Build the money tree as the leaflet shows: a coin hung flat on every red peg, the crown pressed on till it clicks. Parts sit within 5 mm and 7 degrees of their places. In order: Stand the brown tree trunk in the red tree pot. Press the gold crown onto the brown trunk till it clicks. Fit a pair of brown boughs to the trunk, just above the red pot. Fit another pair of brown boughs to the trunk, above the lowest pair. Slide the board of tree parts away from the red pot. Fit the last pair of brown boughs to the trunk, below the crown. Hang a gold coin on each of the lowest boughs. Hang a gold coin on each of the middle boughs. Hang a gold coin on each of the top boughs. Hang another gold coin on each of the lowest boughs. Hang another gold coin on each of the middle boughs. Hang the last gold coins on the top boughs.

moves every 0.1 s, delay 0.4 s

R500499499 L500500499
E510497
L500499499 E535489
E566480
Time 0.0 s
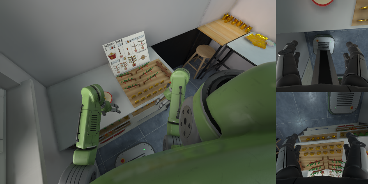C560 R547669331500600500409500457126t518426647i518574647m482574647r482426647e537632258 L451670308500600500591500542126t518574647i518426647m482426647r482574647e449622232 E475560

E587473
E587474
E564481
hold
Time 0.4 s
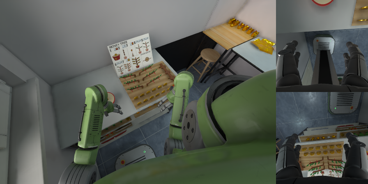C559 R551669328500600500408500461126t518426647i518574647m482574647r482426647e538632257 L454670310500600500592500539126t518574647i518426647m482426647r482574647e449622234 E477559

hold
hold
hold
hold
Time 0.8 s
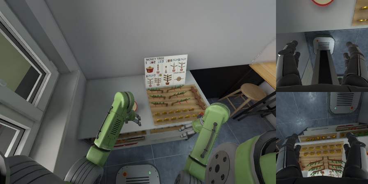C553 R582672301500600500400500497126t518426647i518574647m482574647r482426647e544634239 L485672319500600500600500503126t518574647i518426647m482426647r482574647e453624250 E498553

hold
R497500505502501502500t500501500i500499500m500499500r500501500 L500500499501500500500t500499500i500501500m500501500r500499500
R493501512504503504500t500507500i500494500m500494500r500506500e502498502 Lt500493500i500507500m500507500r500493500
R489502521507504508500t500512500i500488500m500488500r500512500e503498505 L501499499502500500500t500488500i500512500m500512500r500488500
R485502529511506511500t500511500i500489500m500489500r500511500 L501499499503500500500t500489500i500511500m500511500r500489500
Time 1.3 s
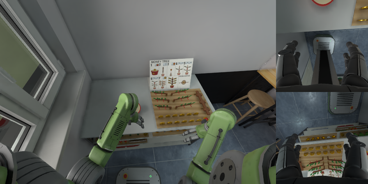C552 R584672299500600500400500500126t518426647i518574647m482574647r482426647e544634238 L487672319500600500600500500126t518574647i518426647m482426647r482574647e453624252 E500552

R481502538514508514500t500508499i500490499m500490499r500510499 L501500498503500500500t500491500i500511500m500511500r500489500
R477501545517510516500t500506500i500489500m500489500r500511500 L502500498504499500500t500494500i500511500m500511500r500489500
R474499552519511517500t500505500i500489500m500489500r500511500 L503500498505499500500t500496500i500511500m500511500r500489500
R472496555521512518500t500506500i500488500m500488500r500512500 L503500498505499500500t500495500i500511500m500511500r500489500
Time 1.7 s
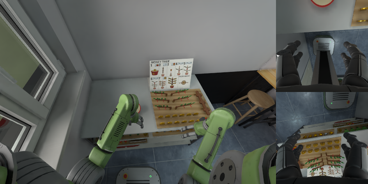C552 R581673306492599508400491504112t518436647i518564647m482564647r482436647e545634239 L488672319500600502600500500112t518564647i518436647m482436647r482564647e453625251 E500552

R471493556523513519500t500507500i500489500m500489500r500511500 L503499499505500500500t500493500i500511500m500511500r500489500
R472490556523514518500t500508500i500489500m500489500r500511500 L503499498506500500500t500492500i500511500m500511500r500489500
R473487555523515517500t500508500i500488500m500488500r500512500 L504500498506499500500t500491500i500511500m500511500r500489500
R474484554524515516500t500509500i500488500m500488500r500512500 L504500498506499500500t500491500i500512500m500512500r500488500
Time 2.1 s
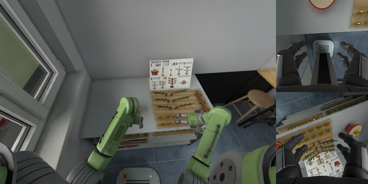C552 R572674324475592529405470513094t518443647i518553647m482553647r482447647e548637243 L489672319500600507600500501093t518557647i518447647m482447647r482553647e452626249 E500552

R475480553524516516500t500509500i500490500m500490500r500510500 L504500498506499500500t500491500i500512500m500512500r500488500
R477477552523516516500t500509500i500495500m500495500r500505500 L504500498506499501500t500492500i500505500m500505500r500495500
R479474551523517515500t500512500i500497500m500497500r500503500 L505499498506500501500t500489500i500506500m500506500r500494500
R481471551523517515500t500504500i500493499m500493499r500507499 L506500498506500500500t500488500
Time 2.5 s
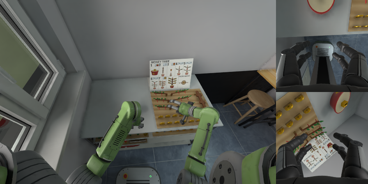C552 R558669352462566565422440516067t518454647i518537647m482537647r482463647e548640243 L491672319499599516600500502068t518546647i518462647m482462647r482538647e451628246 E500552

R484468549523518515500t500513497i500478494m500478494r500522494 L506501498507499500500t500496499i500509498m500509498r500491498
R488465548523518514500t500503500i500501500m500501500r500499500 L507500498507499500500t500487496i500522493m500522493r500478493
R492462547522519514500i500507501m500507501r500493501 L507500498508499501500t500496499i500504499m500504499r500496499
R496460545521519515500 L508500499508499501500t500499501i500493502m500493502r500507502
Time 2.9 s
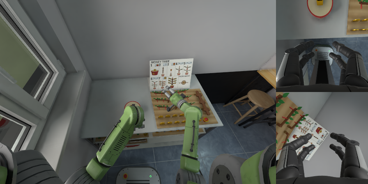C552 R550660373467538587438422511049t518465647i518530647m482530647r482470647e548643245 L493672319498597524600501502049t518536647i518470647m482470647r482530647e449630243 E500552

R502457542520519515500 L510500498508499500500
R509455539519520515500 L511500498509499500500
R517455537518521517500 L512500497510499501500
R525457534517521518500 L513500497510498501500
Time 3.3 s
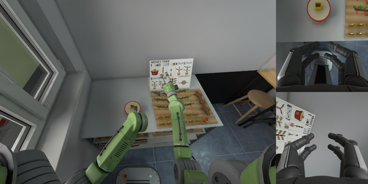C552 R546642397491499600460408495039t518471647i518526646m482526646r482474646e548644255 L496673319497593535600502504024t518524645i518484644m482484644r482516644e448631241 E500552

R535461530514520519500 L515500498511498501500
R544465526512520520500 L517501498511499501500
R554473520509519523500 L519501498512499501500
R561483513506518525500 L520501498513498501500
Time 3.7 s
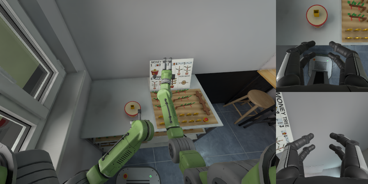C552 R552623414522474594479405478042t518471647i518529646m482529646r482471646e545636275 L501673318495588548600502506036t518526647i518474647m482474647r482526647e446633240 E500552

R564499505502517526500 L522501498514498501500
R564512499498515528500 L523501498514498502500
R558526492494512529500 L524501498513498502500
R549537486490510528500 L524500498513499501500
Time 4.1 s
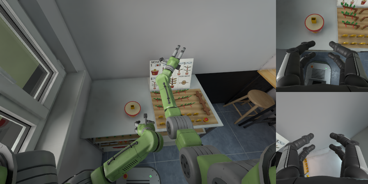C552 R573611423555471579500406466042t518471647i518529646m482529646r482471646e544624295 L508673318492578562600503510036t518526647i518474647m482474647r482526647e447635241 E500552

R533548482486506527500 L526501499515499501500
R517552479484502526500 L527501499516498502500
R503554474482501526500 L526501499515498502500
R492554470481502526500 L524500500513499501500
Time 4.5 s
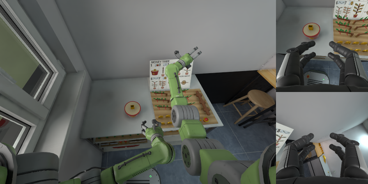C552 R596617423574496567526410465042t518471647i518529646m482529646r482471646e549615304 L517673318488566574599503513036t518526647i518474647m482474647r482526647e453637243 E500552

R481550466482503525500 L521500500511499501500
R473547463482504525500 L518500500510499501500
R465541460482504526500 L516500500509500501500
R458535457482505526500 L515500500508500500500
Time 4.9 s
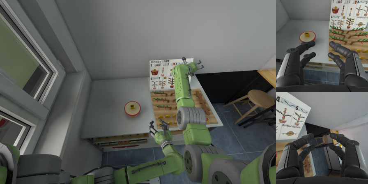C552 R605643413570543557561422485042t518471647i518529646m482529646r482471646e553613300 L529673319484546588599503517036t518526647i518474647m482474647r482526647e463638246 E500552

R452528454482505525500 L514500500508499500500
R448521453482505525500 L512500500507499501500
R447513455483505524500 L511500500506500501500
R450506459484505522500 L510500500505500500500
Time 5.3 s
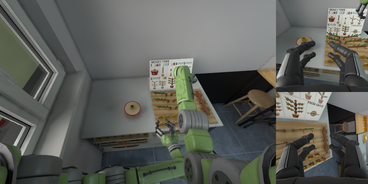C552 R594662399552574542582443498042t518471647i518529646m482529646r482471646e553612296 L536673320482533592598502519036t518526647i518474647m482474647r482526647e473637247 E500552

R457501466486504518500 L508500500504500500500
R465498474489503514500 L506499499503500500500
R475497481492502510500 L503499499502500500500
R483498487495502506500 L502499499502500500500
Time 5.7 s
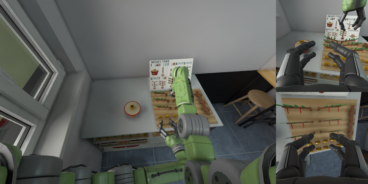C552 R573672379524595518597476502042t518471647i518529646m482529646r482471646e551611291 L542673320480523595598501520036t518526647i518474647m482474647r482526647e482636248 E500552

R492499493497501503500
R497499497
hold
hold
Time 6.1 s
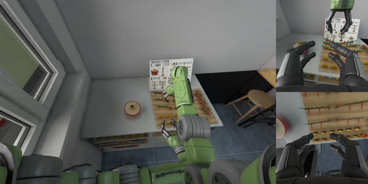C552 R556672367502600502600498500042t518471647i518529646m482529646r482471646e550609289 L545673320480518596598500520036t518526647i518474647m482474647r482526647e487635248 E500552

hold
hold
R499499498
R498498498 L498499498
hold
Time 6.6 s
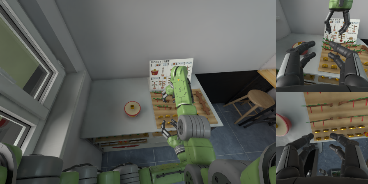C552 R555672366500600500600500500042t518471647i518529646m482529646r482471646e550608289 L546673320480517596598500520036t518526647i518474647m482474647r482526647e487634248 E500552

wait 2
B500498500
B500494501
B501487502
L501499499 B502480503
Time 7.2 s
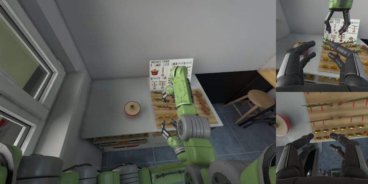C552 R555672366500600500600500500042t518471647i518529646m482529646r482471646e550608289 L546673320480517596598500520036t518526647i518474647m482474647r482526647e487635248 E500552

B502473503
L503500500 B502466504
B503460505
B504455506
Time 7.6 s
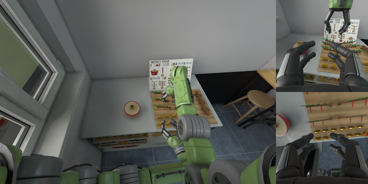C552 R556672366500600500600500500042t518471647i518529646m482529646r482471646e552608289 L546673320480517596598500520036t518526647i518474647m482474647r482526647e488635248 E500552

B504451506
B504448506
B504444507
B505442508
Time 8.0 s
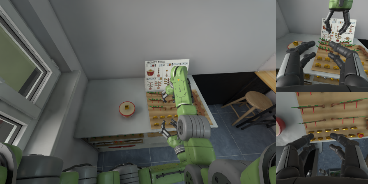C552 R555672366500600500600500500042t518471647i518529646m482529646r482471646e553608289 L546673320480517596598500520036t518526647i518474647m482474647r482526647e490635248 E500552

B505440508
B505440507
B504440507
B504440508
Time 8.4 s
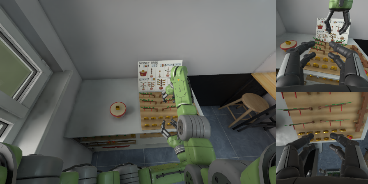C552 R555672366500600500600500500042t518471647i518529646m482529646r482471646e551608289 L546673320480517596598500520036t518526647i518474647m482474647r482526647e487635248 E500552

B504442508
B505445507
B504449506
B504453506
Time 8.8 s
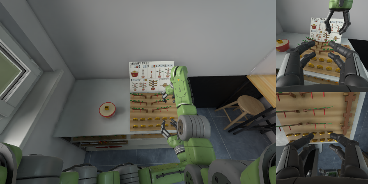C552 R555672366500600500600500500042t518471647i518529646m482529646r482471646e550608289 L545673320480517596598500520036t518526647i518474647m482474647r482526647e486635248 E500552

B503458505
B503463505
R498499498 B502469504
B502476503
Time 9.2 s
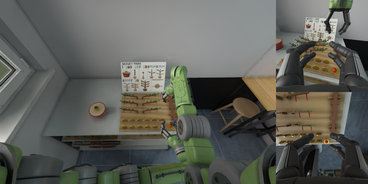C552 R554672366500600500600500500042t518471647i518529646m482529646r482471646e549608289 L545673320480517596598500520036t518526647i518474647m482474647r482526647e486635248 E500552

B501483502
B501490501
hold
hold
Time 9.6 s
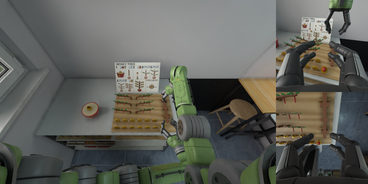C552 R554672366500600500600500500042t518471647i518529646m482529646r482471646e550608288 L545673320480517596598500520036t518526647i518474647m482474647r482526647e487635248 E500552

hold
hold
hold
hold
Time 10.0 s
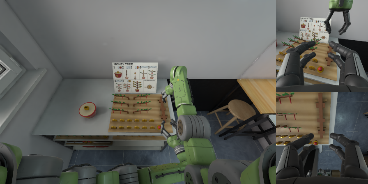C552 R554672366500600500600500500042t518471647i518529646m482529646r482471646e549608288 L545673320480517596598500520036t518526647i518474647m482474647r482526647e485635248 E500552

hold
hold
hold
hold
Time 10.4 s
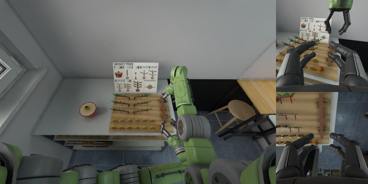C552 R555672366500600500600500500042t518471647i518529646m482529646r482471646e551608288 L546673320480517596598500520036t518526647i518474647m482474647r482526647e488635248 E500552

R499501499 L499502499
R500507499e500508501 L500507499e501508500
R500514499e500516501 L500514499e500516500
R499521498e500521500 L499521499e500521500
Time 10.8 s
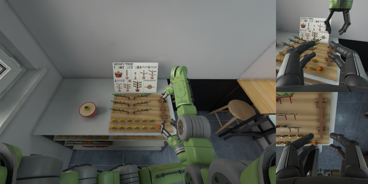C552 R555672366500600500600500500042t518471647i518529646m482529646r482471646e550608288 L545673320480517596598500520036t518526647i518474647m482474647r482526647e486635248 E500552

R499525499e500523501 L499525499e502521501
R499526499e500524501 L499525499e502522501
R499523499e500523501 L499523499e501522500
R499520499e500522501 L498521499e500522500
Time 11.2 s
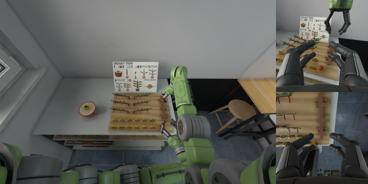C552 R555672366500600500600500500042t518471647i518529646m482529646r482471646e550608289 L546673320480517596598500520036t518526647i518474647m482474647r482526647e487635248 E500552

R499521499e500522501 L498522499e500522500
R499520499e500522501 L499521499e500522500
R499520499e500521501 L499520499e500522500
R499519499e500521501 L499520499e500521500
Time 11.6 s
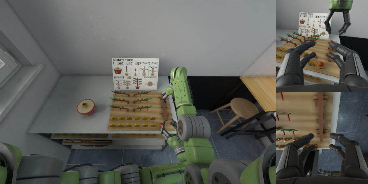C552 R555674366500600500600500500042t518471647i518529646m482529646r482471646e550609288 L546674320480517596598500520036t518526647i518474647m482474647r482526647e488634248 E500552

R499521499e500521501 L499521499e501521500
R499520499e500521501 L500520499e500521500
R499516499e500519501 L499516499e498522500
R499509499e500514501 L499510499e497517500
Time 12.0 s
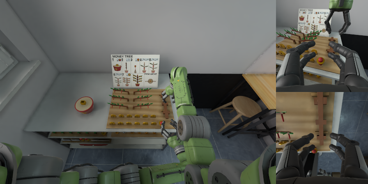C552 R555674366500600500600500500042t518471647i518529646m482529646r482471646e550609289 L546674320480517596598500520036t518526647i518474647m482474647r482526647e487634248 E500552

L499503499
hold
hold
hold
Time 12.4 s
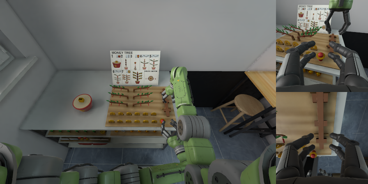C552 R555673366500600500600500500042t518471647i518529646m482529646r482471646e550610289 L546674320480517596598500520036t518526647i518474647m482474647r482526647e487636248 E500552

hold
R498508499 L497505505
R498516499 L495511510
R497525499 L493517515
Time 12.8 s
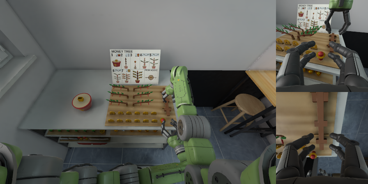C552 R555672366500600500600500500042t518471647i518529646m482529646r482471646e550608289 L546673320480517596598500520036t518526647i518474647m482474647r482526647e487635248 E500552

R497528500 L493519517
R498526499 L494516516
R499520499 L495511514
R499517499 L496508511
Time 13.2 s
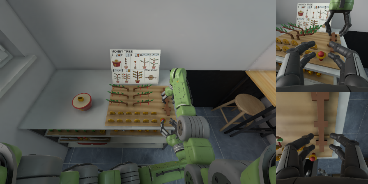C552 R555677366500600500600500500042t518471647i518529646m482529646r482471646e550610289 L545676323480517596598500520036t518526647i518474647m482474647r482526647e487635249 E500552

R499514498 L497506509
R499508498 L498503504
hold
R499500499 L499500499
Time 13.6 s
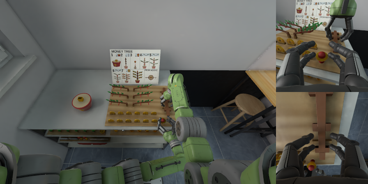C552 R554688366500600499600500500042t518471647i518529646m482529646r482471646e550614289 L542682330480517596598500521037t518526647i518474647m482474647r482526647e489635252 E500552

hold
Rt500503499i500498500m500498500r500502500 Lt500497500i500503500m500503500r500497500
Rt500509500i500492500m500492500r500508500 Lt500495500i500505500m500505500r500495500
Rt500512500i500489500m500489500r500511500 Lt500495500i500505500m500505500r500495500
Rt500511500i500489500m500489500r500511500 Lt500495500i500505500m500505500r500495500
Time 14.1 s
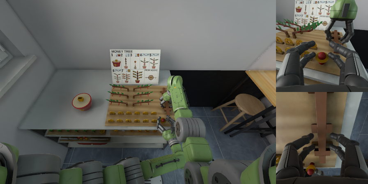C552 R554690366500600500600500500042t518471647i518529646m482529646r482471646e550616290 L542684332480517596598500520037t518526647i518474647m482474647r482526647e490635254 E500552

Rt500505500i500489500m500488500r500511500 Lt500495500i500505500m500505500r500495500
Rt500505500i500495500m500496500r500504500 Lt500496499i500506498m500506498r500494498
Rt500502499i500498499m500499499r500500499 Lt500487495i500519492m500520492r500480492
Rt500514494i500482492m500483492r500517492 Lt500479490i500530485m500531485r500469485
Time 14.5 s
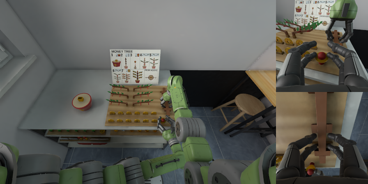C552 R554690366500600500600500500028t518479647i518523646m482524646r482477646e550616290 L542684332480517596598500520028t518522647i518478647m482477647r482523647e490635254 E500552

Rt500525487i500466481m500467482r500533482 Lt500483492i500524488m500529486r500471486
Rt500532481i500457471m500458473r500541473 Lt500509504i500487506m500500501r500500501
R499498499t500531482i500458472m500459474r500540474 L499498499t500510505i500485507m500499502
R499492499i500458473r500539475 L499492499t500509503r500500501
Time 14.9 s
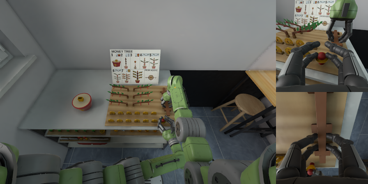C552 R554690366500600500600500500019t518483647i518518647m482518646r482483646e550616290 L542684332480517596598500520002t518510644i518492642m482483645r482517646e490635254 E500552

R499485499t500530483 L499486499t500504501i500494502
R499480499501501500500 L499481499500501500500t500501500
R498478498502501500500 L497478498500503500500m500502499
R496478497503501499500 L494477497501508499500m500503499r500498500
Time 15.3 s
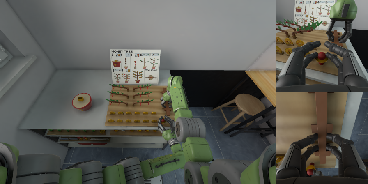C552 R554690365500600500600500500015t518485646i518517646m482516645r482485645e550616289 L542683332480517596598500520013t518515646i518486646m482481647r482518647e490635254 E500552

R493480494505501498500 L491477495501513499500
R486481489508501497500 L483476491501517499500m500503499
R480481484511501497500 L475473487501520499500r500497499
R476481478513502498500 L469469483501523499500m500503499
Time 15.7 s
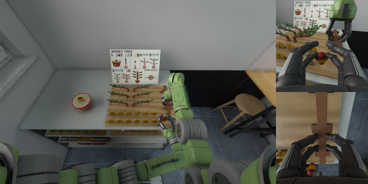C552 R554683365500600501600500499015t518485646i518517646m482516645r482485645e549614287 L542677332482518597598500518018t518517646i518483647m482481648r482518647e484636252 E500552

R474481473514502498500 L468465481500524500500m500503499r500496499
R475478469513501499500 L470459479499524501500
R479475467512499500500e500510451 L473455477499524501500r500496499
R483472465509498502500e503509456 L478455475500523500500m500504498r500496498e465483481
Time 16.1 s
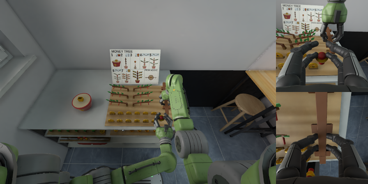C552 R548674361504599516600497497015t518485646i518516646m482516645r482485645e547616276 L535665328509519598600499491019t518517646i518483647m482482647r482519647e460641245 E500552

R485471463505498502500e504506463 L482458474502522499500e456479466
R488474467502498502500e504504473 L485465475503519499500r500496498e466478466
R490477473501498502500e504500481 L488472479503515499500m500504499e477480470
R493486481500498501500e503501488 L492483485502511499500r500495499e488488477
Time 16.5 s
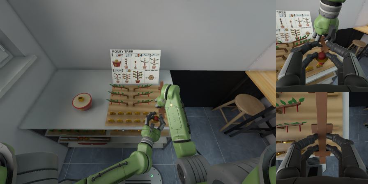C552 R540666350505594533600496495015t518485646i518516646m482516645r482485645e546620255 L525650321539521590592499461019t518517646i518483647m482482647r482518647e430635235 E500552

R496490488e501501494 L495488491502507499500e494491483
R498496494e500501499 L498494496501504499500m500505499e498496491
Lr500495498
hold
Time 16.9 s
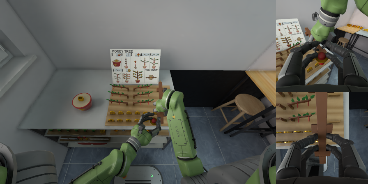C552 R533652336501592539600500498015t518485646i518516646m482516645r482485645e548621242 L519633309563519575577500436019t518517646i518483647m482482646r482518647e415626222 E500552

hold
L500500499
Lm500506499
R501500500 L501500499r500495499
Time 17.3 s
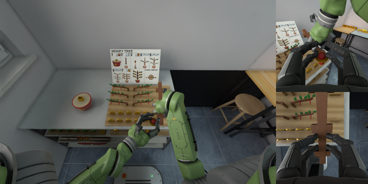C552 R532651334501592538600499499015t518485646i518516646m482516645r482485645e548621240 L518631308567518572573500432019t518517646i518483647m482482647r482518647e414623217 E500552

R502500500 Lm500506498
Lm500506498
L501500500m500506498r500494498
hold
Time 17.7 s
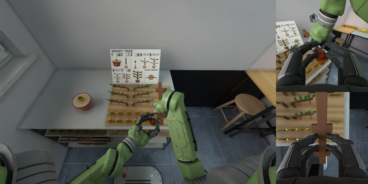C552 R532651334501592538600499499015t518485646i518516646m482516645r482485645e548621240 L518631307567518572573500432019t518517646i518483647m482482647r482518646e414623217 E500552

Lr500493498
Lm500506498
B500503500
B500511500
Lr500493498 B500522499
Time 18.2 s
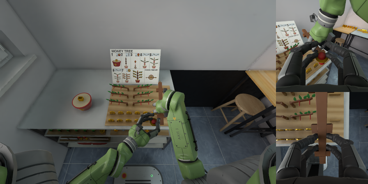C552 R533651334501592538600499499015t518485646i518516646m482516645r482485645e548621240 L518631308567518572573500432019t518517646i518483647m482483647r482518647e414623218 E500552

B500532499
B500541499
Lr500492498 B500549499
Lm500506497 B500555499
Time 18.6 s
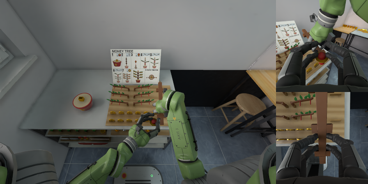C552 R532651334500592538600500499015t518485646i518516646m482516645r482485645e548621240 L517631308567518572573500432019t518517646i518483647m482483647r482518647e413623218 E500552

B500559499
B500561499
Lm500507498 B500562498
Lr500493497 B500561498
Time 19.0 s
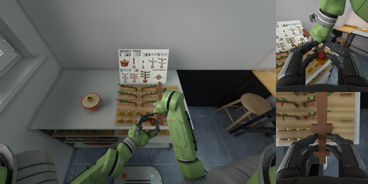C552 R532651334501592538600499499015t518485646i518516646m482516645r482485645e551621240 L518631308567518572574500432019t518517646i518483647m482483647r482518647e416623217 E500552

B500559499
B500555499
B501549499
Lm500508498 B501541499
